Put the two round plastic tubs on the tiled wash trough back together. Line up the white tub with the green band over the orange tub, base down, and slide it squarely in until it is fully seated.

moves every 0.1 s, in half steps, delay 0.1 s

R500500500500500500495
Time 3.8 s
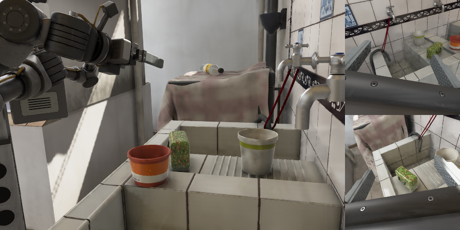C513 R479505438555529579582499443110e389523391 L451502590578507437440537429110e377531681

R508504502499502503500
R523512502499506506488
R544524506498514513500
R564534508498522520491
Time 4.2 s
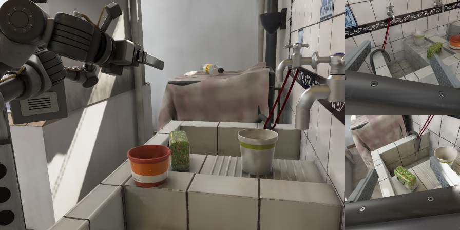C513 R482506438556531577581501441096e390523391 L451502590578507437440537429110e377531681

R575540510498528523500
R579542510497530525491
R576544509497530525500e559480497
R578542508497530525490
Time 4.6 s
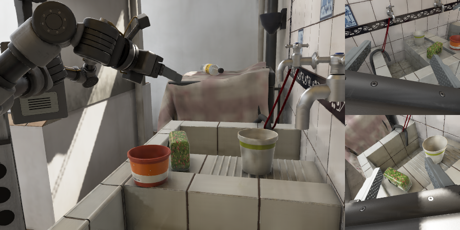C513 R496514440563541566568512428078e398520390 L451502590578507437440537429110e377531681

R578544508497532525500
R578544508495532526491
R575544508495532526500
R575542508497532525491
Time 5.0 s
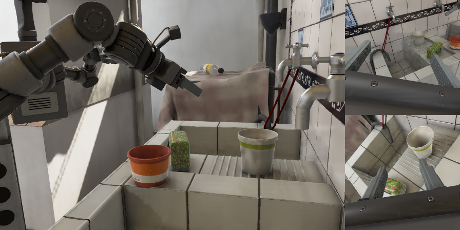C513 R511523441566554552549521415059e411514390 L451502590578507437440537429110e377531681

R575544508497532525500
R575546508497530525495
R575546510497530525500
R572546510496530528500
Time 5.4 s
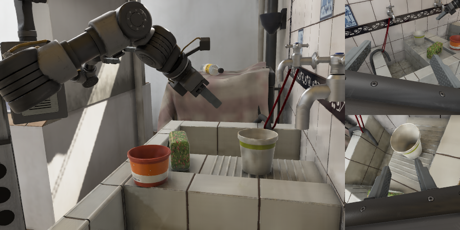C513 R526532443565567537527526407044e427508393 L451502590578507437440537429110e377531681

R569546509495532526500
R569550509495532526500
R566554508497532525500
R564556508497530525500
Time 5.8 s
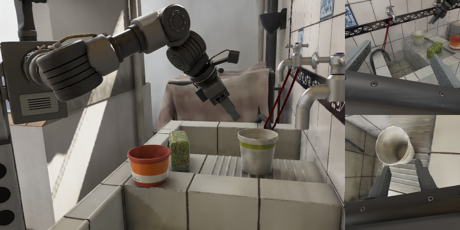C513 R540541445557579523502527404044e446505401 L451502590578507437440537429110e377531681

R552550508496526521500
R537542507498518515500
R521526504498512508500
R507512500
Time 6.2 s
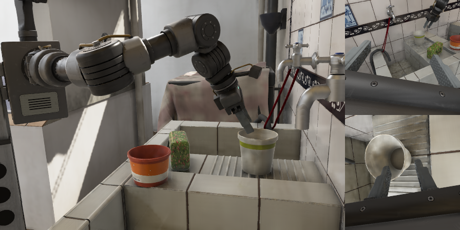C513 R550551446549586514484525405044e461504412 L451502590578507437440537429110e377531681

hold
R499500498500500500500
R500498500
hold
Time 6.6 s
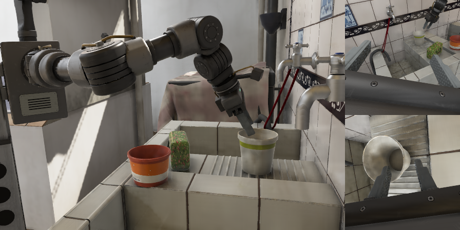C513 R550552446549586513482524405044e463505413 L451502590578507437440537429110e377531681

R501500502
R506510501
R512522504
R520536506
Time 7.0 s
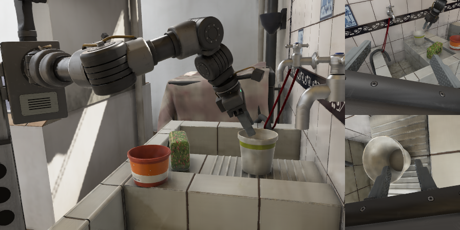C513 R551553446549586513482524405044e463505413 L451502590578507437440537429110e377531681

R526544508e515502512 Le500500500
R528544507
R522536505
R517530504
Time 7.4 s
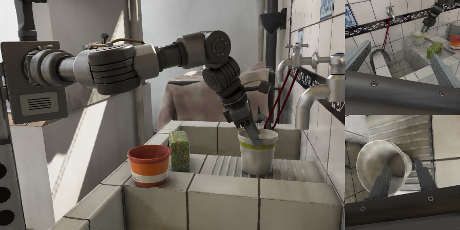C513 R556561447548586513482524405044e466505416 L451502590578507437440537429110e377531681

R512522504
R508512502
hold
hold
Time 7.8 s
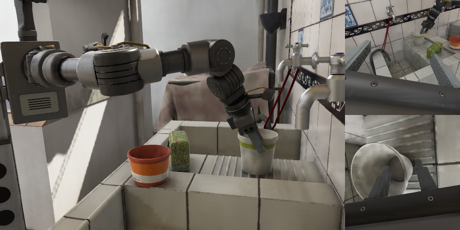C513 R558565448549586513482524405044e468507417 L451502590578507437440537429110e377531681

R498498501500500500460
R500500500500500500460
R500500500500500500460
R500500500500500500466
hold
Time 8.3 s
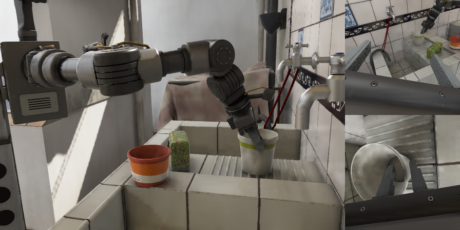C513 R558565448549586513482524405019e468507417 L451502590578507437440537429110e377531681

hold
hold
hold
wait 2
R500486500
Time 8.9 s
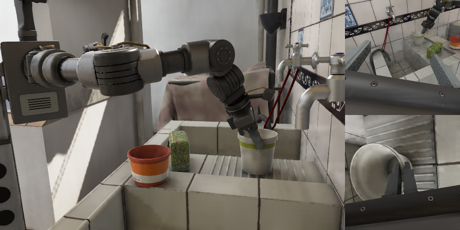C513 R558565448549586513482524405006e468507417 L451502590578507437440537429110e377531681

R498468501
R498442501
R496424500
R489414497
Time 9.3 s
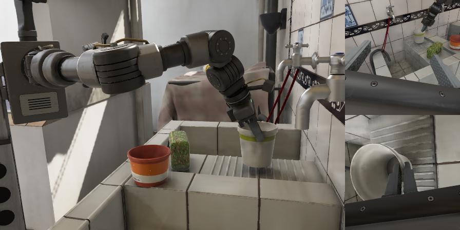C513 R558557448549586513482525405006e468505418 L451502590578507437440537429110e377531681

R481416495
R480436494
R482456494e496480498
R490480495e496482498
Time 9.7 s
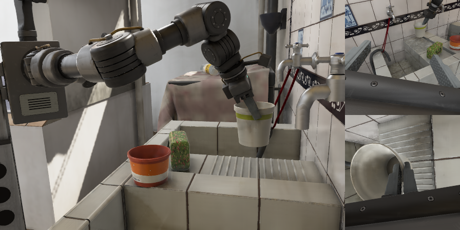C513 R554543447549586513482524405006e468501418 L451502590578507437440537429110e377531681

hold
R498500501
hold
hold
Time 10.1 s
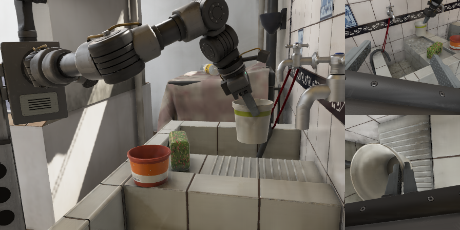C513 R554541447549586513482524405006e467499418 L451502590578507437440537429110e377531681

R488492496
R475484494e483492484
R466478490e475482478
R460478489e471478476
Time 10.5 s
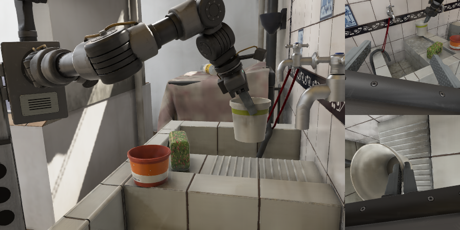C513 R551539446549586513482524405006e466499416 L451502590578507437440537429110e377531681

R458480489e468478475
R459482487500502500500e465480474
R460486489e470484478
R463488490e471484480
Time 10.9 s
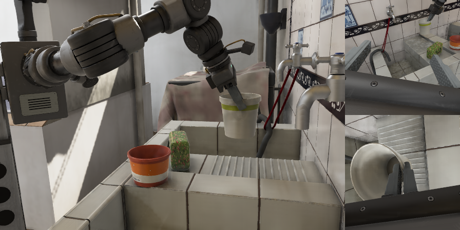C513 R543536444549586512482524405006e459495411 L451502590578507437440537429110e377531681

R463490490501500502500e471488480
R471492492e476492484
R482496494e488500491
Re496500498
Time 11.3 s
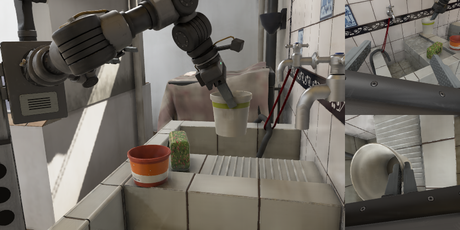C513 R536534442549586513481525405006e453493407 L451502590578507437440537429110e377531681

R500500500500502500500
hold
hold
hold
R506500513502490496500
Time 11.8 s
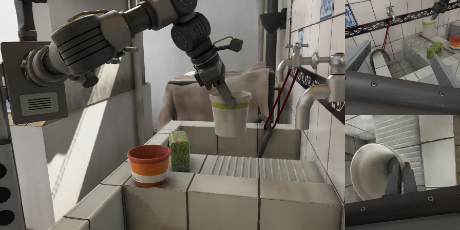C513 R536534442549586512481525405006e453493407 L451502590578507437440537429110e377531681

R513500525505482492500
R517502532506476491500
R515502533509476488500
R508500528510478486500
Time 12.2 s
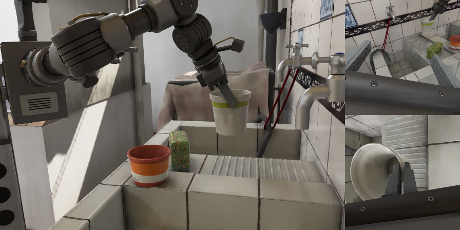C513 R538534446550584519491527404006e453494406 L451502590578507437440537429110e377531681

R502498522512480485500
R494498513512482485500
R486502508512484485500e481562484 Le500502500
R479502504510488489500
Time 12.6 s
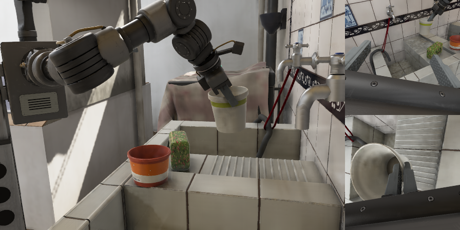C513 R539534450554577533507534406006e451503404 L451502590578507437440537429110e377531681

R471504499506490491500
R461498494501492494500
R454498491497492499500e477524489
R455498488497494502500e474502485
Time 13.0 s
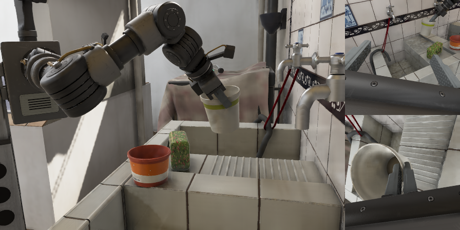C513 R534535450557572540516538409006e447513402 L451502590578507437440537429110e377531681

R457500487496496505500e473488484
R458496486497498507500e471482483
R457496484494498506500e471478483
R455496481494498506500e465472482 Le500498500
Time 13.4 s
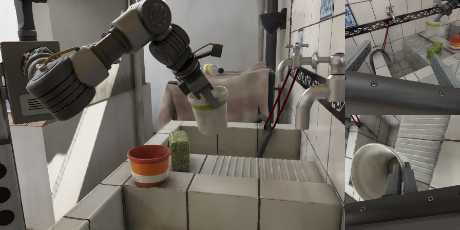C513 R525534448554574540518536408006e441513399 L451502590578507437440537429110e377531681

R453496477494498506500e461470482 Le500498500
R451496478495498508500e462470484 Le500498500
R444494474494498509500e453468484
R426494464490498511500e436456481
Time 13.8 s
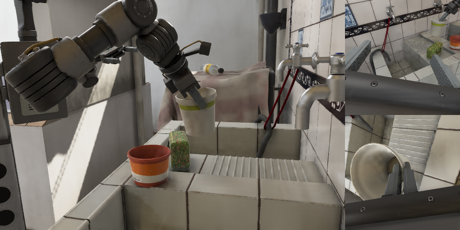C513 R516533444550578537518533407006e433508395 L451502590578507437440537429110e377531681

R411494454490500511500e416450479
R404494451489500509500e400446479
R409500451493502507500e388440487
R413510450494502509500e384434494
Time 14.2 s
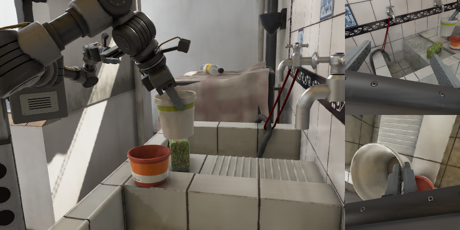C513 R500532436545583532516528405006e418499391 L451502590578507437440537429110e377531681

R425516459497504507500e392436503
R444516471e418452508
R465510482499502503500e449466508
hold
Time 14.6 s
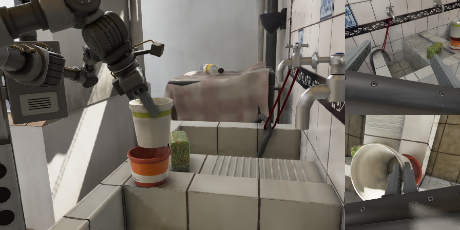C513 R485535428542586528513525404006e397487391 L451502590578507437440537429110e377531681

R496502498
hold
hold
R500516500
